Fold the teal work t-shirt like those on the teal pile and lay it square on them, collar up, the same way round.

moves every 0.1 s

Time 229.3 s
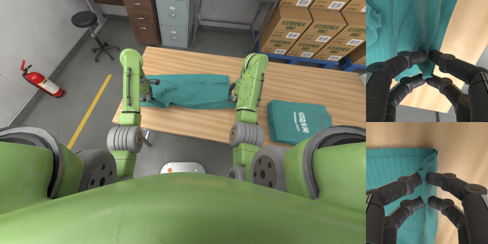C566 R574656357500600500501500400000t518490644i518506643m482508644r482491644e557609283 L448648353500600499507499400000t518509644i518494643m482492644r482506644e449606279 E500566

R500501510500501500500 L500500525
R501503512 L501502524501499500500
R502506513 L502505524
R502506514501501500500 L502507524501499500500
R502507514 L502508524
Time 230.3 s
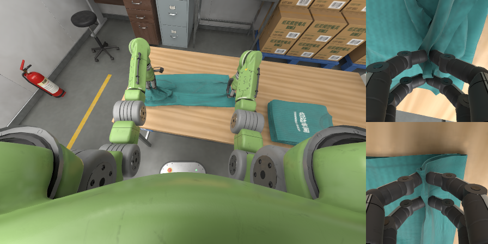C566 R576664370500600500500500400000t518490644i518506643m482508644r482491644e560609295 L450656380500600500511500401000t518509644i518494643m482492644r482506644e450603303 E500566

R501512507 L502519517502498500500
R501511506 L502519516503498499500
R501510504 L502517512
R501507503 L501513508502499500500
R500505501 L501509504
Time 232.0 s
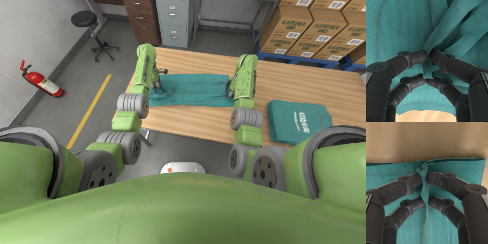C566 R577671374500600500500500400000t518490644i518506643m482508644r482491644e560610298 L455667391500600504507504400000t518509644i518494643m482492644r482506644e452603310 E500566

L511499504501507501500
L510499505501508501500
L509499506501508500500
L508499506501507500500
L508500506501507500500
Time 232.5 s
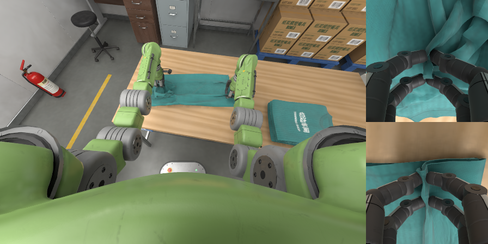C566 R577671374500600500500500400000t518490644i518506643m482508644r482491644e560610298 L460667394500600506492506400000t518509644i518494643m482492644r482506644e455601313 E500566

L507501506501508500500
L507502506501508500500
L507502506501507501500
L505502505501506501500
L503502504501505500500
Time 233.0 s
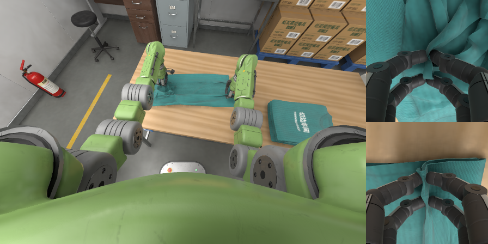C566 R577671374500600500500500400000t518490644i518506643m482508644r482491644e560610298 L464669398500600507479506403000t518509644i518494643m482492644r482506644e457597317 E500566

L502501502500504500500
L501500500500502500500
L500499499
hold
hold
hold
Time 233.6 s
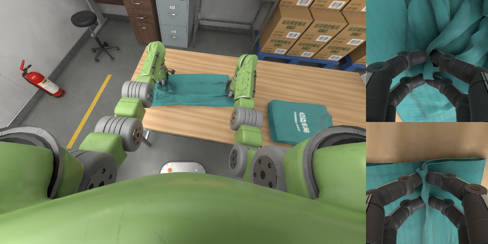C566 R577671374500600500500500400000t518490644i518506643m482508644r482491644e560610298 L465669400500600507475507403000t518509644i518494643m482492644r482506644e457596319 E500566

hold
L499499498
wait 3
R499499500t500520490i500473484m500472483r500529483 L500498499t500480489i500527484m500528483r500473483
R499499501t500517492i500478488m500476487r500525487 L500498500t500485493i500519490m500521489r500480489
R500499502t500515493i500480489m500478488r500523488 L500499501t500487494i500517492m500518491r500483491
R500500502t500511495i500486493m500484492r500516492 L500499501t500492497i500511496m500512495r500489495
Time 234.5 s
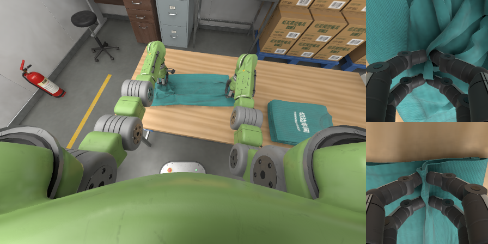C566 R577671375500600500500500400000t518490645i518506643m482508644r482492644e560609299 L465669400500600507475507403000t518509645i518494643m482492644r482507644e457595320 E500566

R500500502t500501500i500499500m500498499r500503499 L500498500t500501500i500499501m500501500r500500499
R499499502t500492502i500512503m500510502r500490502 L501498500t500509501i500488503m500490502r500511502
R499498502t500494502m500509503r500491503 L501499500t500506501i500490503m500492502r500509502
Rt500489501i500516503m500514502r500486502 L500498500t500510502i500485503m500488502r500513503
R500499500t500494500i500508501m500508501r500493501 Lt500506501i500492501
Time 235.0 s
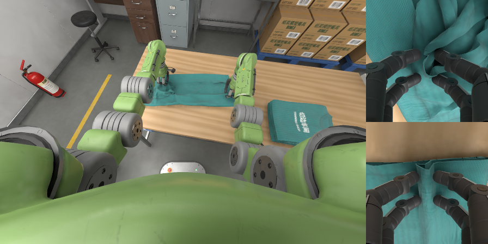C566 R577671377500600500500500400020t518482647i518517646m482518647r482482647e560609300 L465669402500600507475506403018t518517646i518483646m482483646r482516646e457593321 E500566

R500499500t500497500m500504500 L499499499
Lt500501500i500499500r500502500
hold
hold
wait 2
L500499496
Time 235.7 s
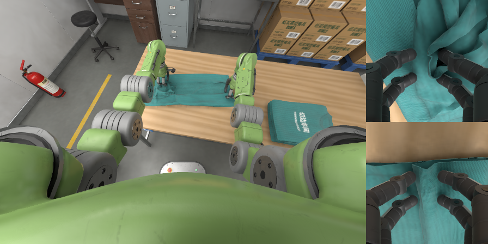C566 R577671377500600500500500400027t518479647i518522646m482522647r482479647e561609301 L465669402500600507475507403027t518521647i518479647m482478647r482521647e457592322 E500566

hold
hold
hold
R499498500 L499496499
R500497503t500499500r500499500 L499493499t500501500i500499500r500501500
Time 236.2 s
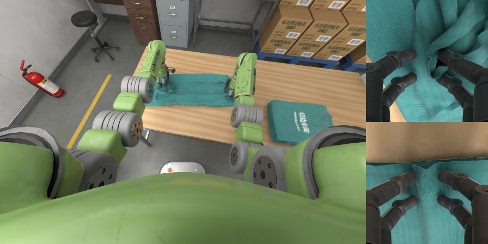C566 R577671377500600500500500400027t518479647i518522646m482522647r482479647e561608301 L465669402500600507475507403027t518521647i518479647m482478647r482521647e458592321 E500566

R500494506 L500489499
R499491507500501500500t500498500i500502500m500501500r500498500 L500486499t500502500i500498500m500498500r500502500
R498486506500503500500r500499500 L500481499499502500500t500501500r500501500
R497482504500504500500t500498500i500502500m500502500r500498500 L500477498498505500500t500501500r500502500
R496478501500506500500 L501476496497507500500t500501500r500501500
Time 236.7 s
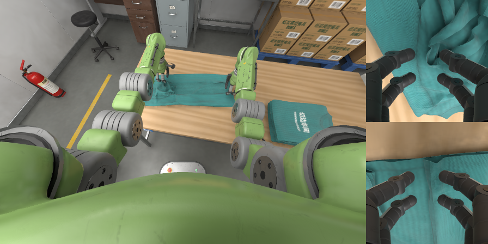C566 R577665381500600500496500400031t518477647i518523646m482523647r482477647e561604305 L466661402500600506472505404030t518523647i518477647m482477647r482523647e458588322 E500566

R495477499500507500500i500501500m500502500 L501479494496507500500i500499500m500499500r500501500
R495479498500506500500m500501500 L501484493497506500500
R496484497500505500500 L501488494498504500500
R497489497 L501493495498503500500
R498493498500501500500 L501495496
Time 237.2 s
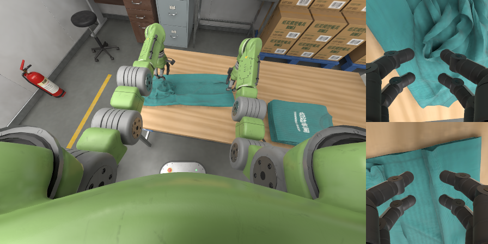C566 R575656380500600500486500401032t518476647i518524646m482524647r482476647e560601304 L467653401500600501462501407032t518524647i518476647m482476647r482524647e458583323 E500566

L500498496
hold
hold
hold
R496498497500502500500 L500499497500501500500e501492501
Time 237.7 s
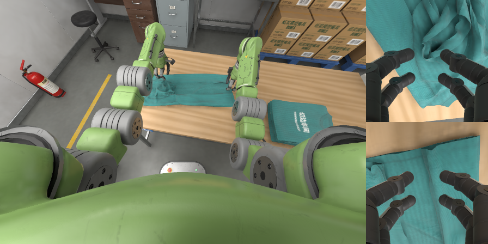C566 R574655380500600500485500401032t518476647i518524646m482524647r482476647e560601304 L467653400500600500462500408032t518524647i518476647m482476647r482524647e458583323 E500566

R491498495500503500500t500499500i500501500m500501500r500499500 L500499496500502500500t500501500i500499500m500499500r500501500e501493501
R484498491500505500500 L502499495500504500500e501500500
R478499487500507500500t500499500 L503500493500505500500t500502500i500498500m500498500r500502500e502508499
R470498484500510500500i500501500m500501500 L504498493500507500500e502508497
R463498481500513500500t500499500i500501500m500501500r500499500 L505499491500509500500t500502500r500502500
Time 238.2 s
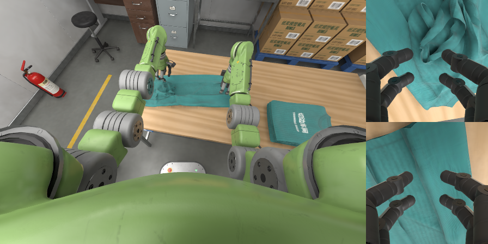C566 R562657374500600501471501404034t518475647i518525647m482525647r482475647e555606299 L469655398500600500453500412036t518526647i518474647m482474647r482526647e459587322 E500566

R460498480499513500500i500501500 L505499490500509500500
R460498479499513500500t500498500i500501500m500501500r500498500 L505499491500509500500i500499500m500499500
R460498479500514500500t500499500i500501500m500501500 L505499491500509500500r500501500
R460499480500514500500t500499500i500502500m500502500 L506499491500509500500t500501500i500498500m500498500r500502500
R461498480499513501500i500501500m500501500 L506499491500509500500
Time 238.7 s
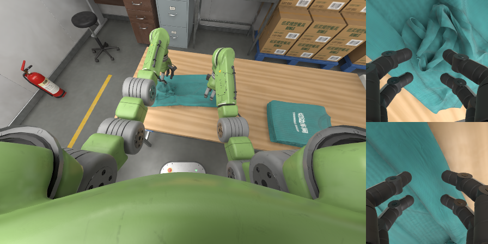C566 R541656364501600501448501415038t518473647i518527647m482527647r482473647e546612289 L472654394500600500438500421039t518527647i518473647m482473647r482528647e460591318 E500566

R461498480499513501500t500499500i500501500m500501500r500499500 L506499492500509500500t500502500
R460498480499513500500i500501500 L506500492500510500500i500499500m500499500
R461498480500513500500t500498500m500502500r500499500 L506499492500509500500t500502500i500498500m500498500r500501500
R461498480500513501500t500499500i500501500 L506499491500509500500
R462498480499513501500t500499500i500501500r500499500 L506499492500509500500r500502500
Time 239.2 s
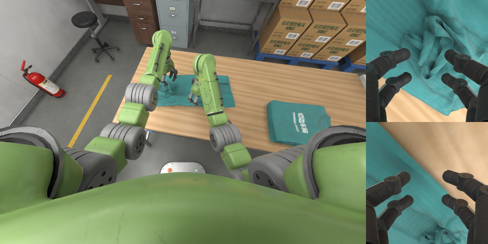C566 R519655353500600501428501431041t518472647i518528647m482529647r482472647e539615282 L475655391500600500425500434043t518530647i518470647m482471647r482529647e462595315 E500566

R468499483499511500500 L505500492500508500500
R475499487500508500500 L504499494500506500500
R483499490500506501500 L503499496500504500500
R490498494500504501500 L502499497
R496499497 L501500498500501500500
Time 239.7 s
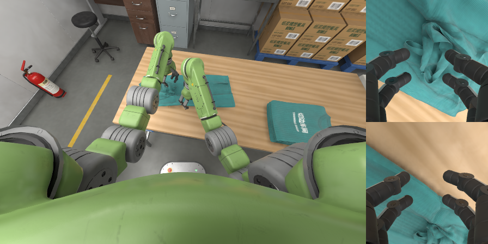C566 R509655348500600500420500441041t518471647i518529647m482529647r482472647e535616280 L477655389500600500420500440044t518530647i518470647m482470647r482530647e463596313 E500566

hold
hold
L499499498
hold
Re500492501 B500500499
Re500491500 Le500500502 B503501493
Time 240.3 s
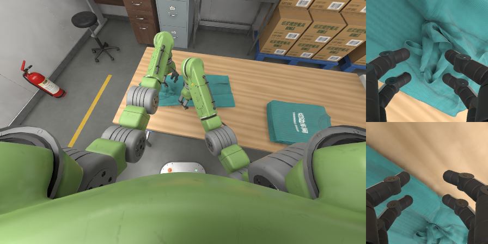C566 R509655348500600500420500440041t518471647i518529647m482529647r482471647e535616279 L477655389500600500420500441044t518530647i518470647m482470647r482530647e463596313 E500566

B509502482
R500500500 B517503468
B523504455
B528505445
B532505437
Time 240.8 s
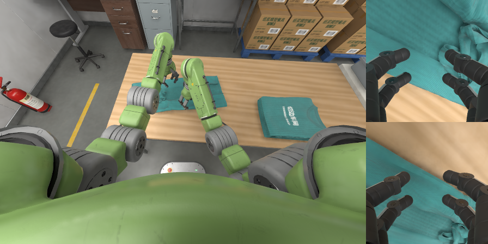C566 R509655349500600500420500440041t518471647i518529647m482529647r482471647e536615280 L477656389500600500420500440044t518530647i518470647m482470647r482530647e463597314 E500566

B535505431
B537506427
B537506426
B536505427
B535505430
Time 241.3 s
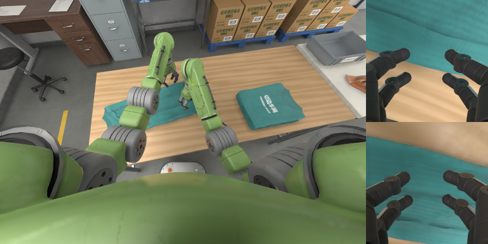C566 R509655348500600500420500440041t518471647i518529647m482529647r482471647e536615279 L477655389500600500420500441044t518530647i518470647m482470647r482530647e463597313 E500566

B532505436
B527505445
B522504455
B517503467
B510502479
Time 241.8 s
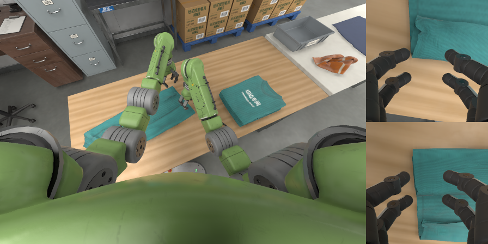C567 R509655347500600500420500440041t518471647i518529647m482529647r482471647e536615278 L477655388500600500420500441044t518530647i518470647m482470647r482530647e463597312 E500566

hold
hold
B500500500
R500501499 L500501498
R500504501 L500505500
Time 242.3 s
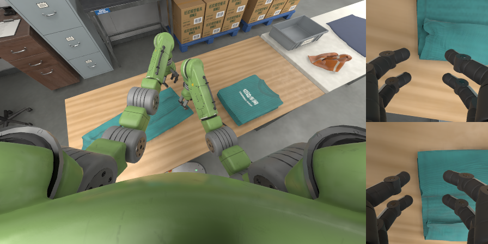C566 R509655348500600500420500440041t518471647i518529647m482529647r482471647e536615280 L477655389500600500420500440044t518530647i518470647m482470647r482530647e463598313 E500566

R501508501 L500508499
R501511499 L500510498
R500514497 L500514496
R500517496 L499517496
R500519497 L500519496
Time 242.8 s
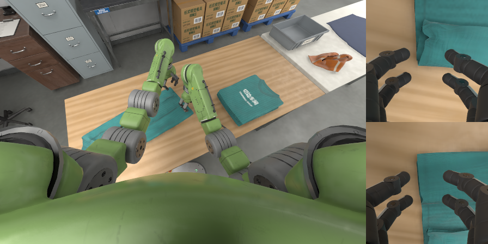C566 R509663347500600500420500440041t518471647i518529647m482529647r482471647e536619278 L477663388500600500420500440044t518530647i518470647m482470647r482530647e463601312 E500566

R500520498 L500519497
R500520499 L500520498
R500519499 L500519499
R500516499 L499516499
R500512499 L500512498
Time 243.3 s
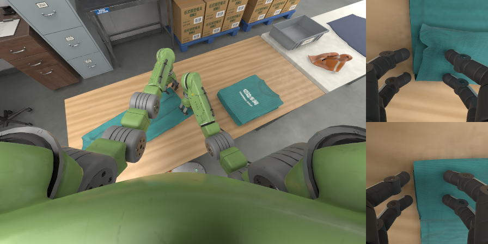C566 R509673347500600500420500440041t518471647i518529647m482529647r482471647e536624276 L477673387500600500420500441044t518530647i518470647m482470647r482530647e463604311 E500566

R500508499 L500507498
R501505499 L500504499
Ri500501500
hold
Lt500501500
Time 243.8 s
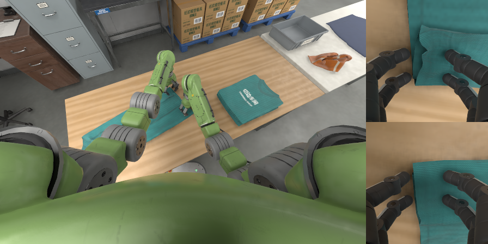C566 R509675348499600500420500440041t518471647i518529646m482529647r482471647e537625277 L477675388500600500420500440044t518530647i518470647m482470647r482531647e463604313 E500566

Ri500501501
Ri500501501
R501502499498500501500 L500502499499499502500r500499500
R501503499496500505500 L501503499496499505500
R501503499496500505500 L501503499496500505500
hold
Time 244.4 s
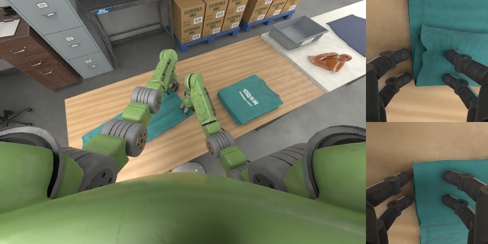C566 R509676348494600496420493440041t518471647i518528646m482529647r482472647e537625278 L477675388494600496420493440044t518531647i518471647m482471647r482530647e465600316 E500566

Ri500501501m500499500 Lt500499500i500499500m500499500
Rm500499500 Lr500499500
hold
Rt500501500i500500501r500501500 Lr500498499
Rt500504499i500495499m500495499r500505499 Lt500496499i500505499m500505499r500494499
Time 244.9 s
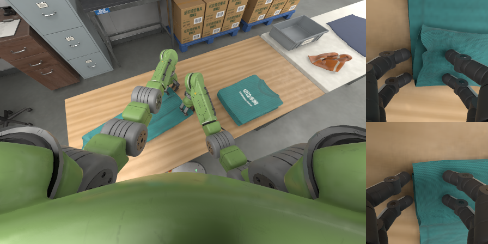C566 R509676348494600496420493440040t518472647i518528647m482528647r482472647e537625278 L477676388494600496420493440043t518530647i518471646m482471646r482529646e465600316 E500566

Rt500510497i500486496m500486496r500515496 Lt500488497i500516496m500517496r500483496
Rt500515496i500477493m500477493r500522493 Lt500481494i500526491m500527491r500474491
R501501499500500500500t500509498i500486496m500487496r500513496 Lt500482495i500524492m500524492r500476492
Rt500503500i500495500m500496500r500504500 Lt500491498i500510497m500510497r500490497
Rt500500501i500501502m500501502r500499502 Lt500499501i500501502m500502501r500497501
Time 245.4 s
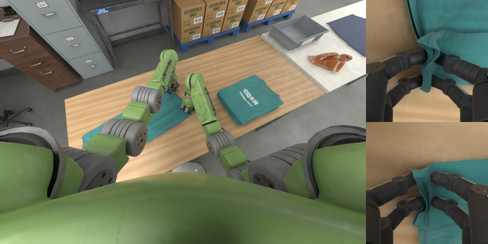C566 R509676348494600496420492440013t518483644i518512643m482513643r482487643e538625278 L477676388494600496420492440005t518513643i518492640m482490642r482510642e465600316 E500566

Rt500500501i500502502m500503502r500498502 Lt500504502i500493504m500495503r500504503
Rt500499501i500503502m500503502r500498502 Lt500509503i500486505m500488504r500511504
Rm500503502r500498501 Lt500510504i500485505m500487504r500513504
Ri500503502r500498501 Lt500509503r500513503
Rt500500501m500502502 Lt500505502i500498501m500498501r500506502
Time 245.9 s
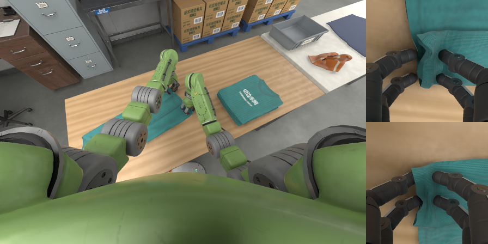C566 R509676348494600496420492440017t518482645i518515645m482516645r482484646e537625278 L477676388494600496420493440028t518522646i518478646m482478646r482523646e465600316 E500566

Ri500503501m500502501 Lt500499500i500503500m500504500r500497500
Rt500499501i500503501m500503501r500498501 Lt500491497i500512496m500512496r500486496
Ri500504501r500497501 Lt500485495i500520492m500520492r500478492
Ri500502501m500502501r500499501 Lt500485495i500520492m500520492r500479492
Rt500503499i500498500m500497500r500504499 Lt500482492i500524488m500524488r500475487
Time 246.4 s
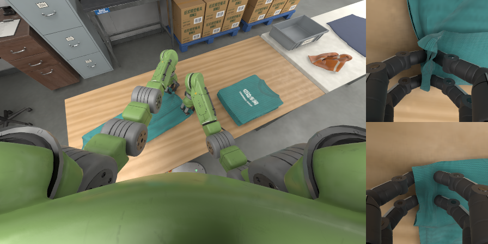C566 R509676348494600496420492440019t518481647i518516645m482517646r482481647e537625278 L477676388494600496420492440004t518512643i518493642m482491642r482509643e465600316 E500566

Rt500510497i500488496m500488496r500515495 Lt500486494i500518492m500520491r500480490
Rt500516493i500479491m500479491r500523490 Lt500488496i500514494m500516493r500483493
Rt500515494i500479491m500479491r500521490 Lt500491497i500510496m500512495r500486495
R500501499t500519491i500474486m500473486r500527485 Lt500483492i500521489m500523488r500475487
Rm500473485r500527485 Lt500481491i500524487m500525486r500474485
Rt500521489i500470482m500470482r500531481 Lt500479489i500527484m500529483r500470482
Rt500522488i500469481m500469481r500532481 Lt500478488i500528483m500530482r500469481
hold
Lt500478488
Rr500532480
Li500529482
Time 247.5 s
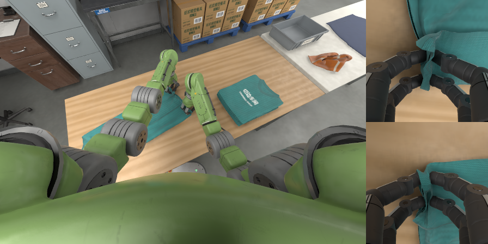C566 R509676348494600496420492440003t518489644i518509644m482509644r482490644e537625278 L477676388494600496420493440002t518511644i518493643m482492643r482509644e465600316 E500566

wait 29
R500499499 L500498499
R500496499 L500495498
R500491498 L499491498500500500500
R499486498 L499485498m500530481
R498480497 L498479497
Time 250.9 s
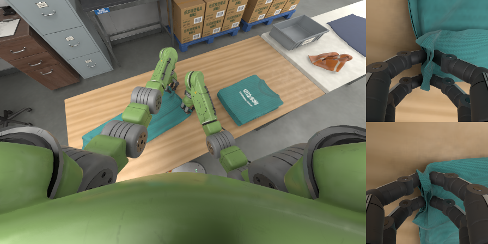C566 R509672347494600496420492440003t518489644i518509644m482509644r482490644e537624278 L477672387494600496420492440002t518511644i518493643m482492643r482509644e465600314 E500566

R497476496 L497476496
R496474496 L495475495
R495475496 L495475495
R495476495 L495475495
R495476495 L494475494
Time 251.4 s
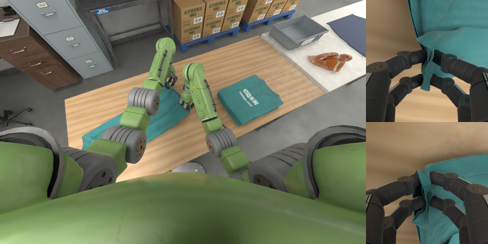C566 R506659345494600496420492440003t518489644i518509644m482509644r482490644e536618278 L474659386494600496420493440002t518511644i518493643m482492643r482509644e463598312 E500566

R494476494 L493476493
R492476493 L492476493
R491477493 L492477493e496495498
R491477492 L491477492
R491477492 L491478492
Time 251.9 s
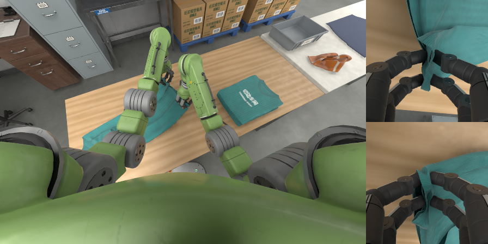C566 R502647342494600496420492440003t518489644i518509644m482509644r482490644e535610278 L470647382494600496420493440002t518511644i518493643m482492643r482509644e461596309 E500566

R490478491 L490478491
R490478491 L489478490
R490479491 L489479491
R491483492 L491482492
R492487493 L493486493
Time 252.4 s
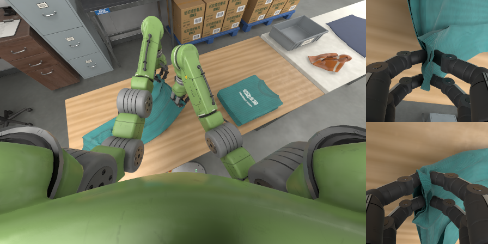C566 R497636338494600496420493441003t518489644i518509644m482509644r482490644e533601276 L464636378494600496420493440002t518511644i518493643m482492643r482509644e458591306 E500566

R495491495 L495491495
R497494497 L497495497
R499497498 L499497498
hold
hold
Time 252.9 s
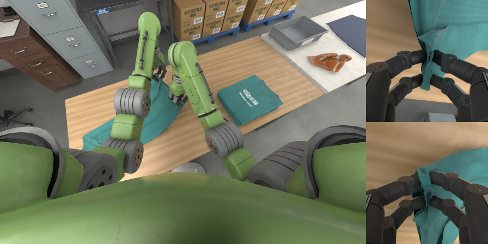C566 R495633337494600496420492440003t518489644i518509644m482509644r482490644e533598276 L463633377494600496420493440002t518511644i518493643m482492643r482509644e457589305 E500566

hold
hold
hold
L501500500
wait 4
B500499499
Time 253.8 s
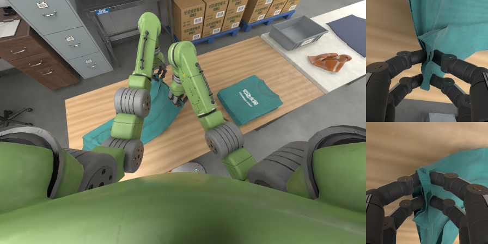C566 R495633337494600496420492440003t518489644i518509644m482509644r482490644e533598276 L463634377494600496420492440002t518511644i518493643m482492643r482509644e458589305 E500566

B498492495
B496481488
B493468481
Rt501522488 B490457474
B488449469
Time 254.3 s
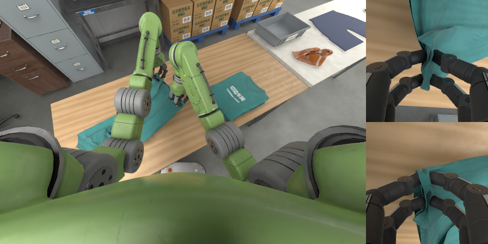C566 R496634336494600495420493440003t518489644i518509644m482509644r482490644e531598276 L464634377494600496420493440002t518511644i518493643m482492643r482509644e456589305 E500566

B487444466
Rm500468480 L500499498 B486442465
B486444466
B487449468
B489455472
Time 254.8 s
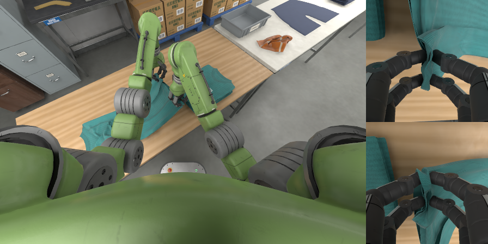C566 R494633337493600496420492440003t518490644i518509644m482509644r482490644e528598277 L463633377493600496420492440002t518511644i518493643m482492643r482509644e453589305 E500566

B492464478
Lt500478488 B495475484
B498489492
hold
hold
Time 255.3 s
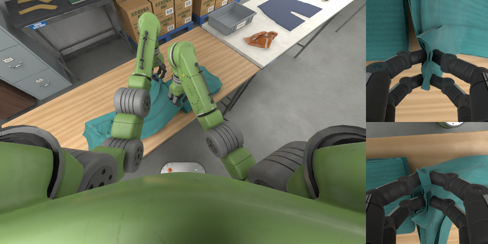C566 R494634337493600496420492440003t518490644i518509644m482509644r482490644e531598276 L462634377494600496420492440002t519511644i518493643m482492643r482509644e456589305 E500566

hold
hold
hold
hold
hold
